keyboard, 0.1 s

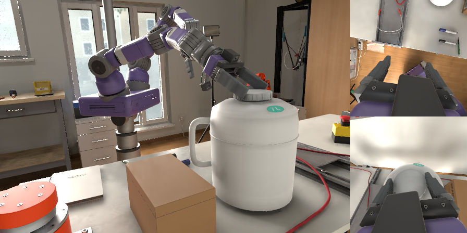R 183 70 558, 57 54 -61, -73 0 -68, 87. L 115 53 1037, 15 94 -31, -90 0 -44, 94. Camera 1134, -1 22 97, 100 5 0

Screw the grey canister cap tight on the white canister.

R> d1 w1 e4 x12
